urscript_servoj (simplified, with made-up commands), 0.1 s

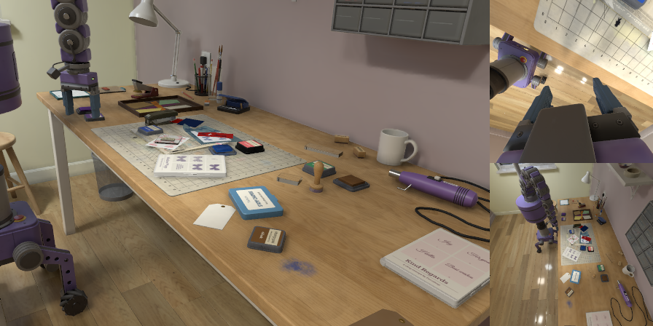R joints 52 18 2 30 -24 1 -68, 280 -326 97, 1 1 -100, 60 -80 0, 81. Torso joints 181. Base. Camera -98 -1576 434, 59 72 -37, 78 -62 5
servoj([0.9113, 0.3173, 0.0352, 0.5322, -0.4274, 0.0210, -1.1821])
rq_move(35)
set_torso([0.181])
set_base([0.000, 0.000, 0.0000])

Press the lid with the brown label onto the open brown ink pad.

servoj([0.9231, 0.3182, 0.0355, 0.5277, -0.4368, 0.0266, -1.1887])
set_base([0.000, 0.000, -0.0001])
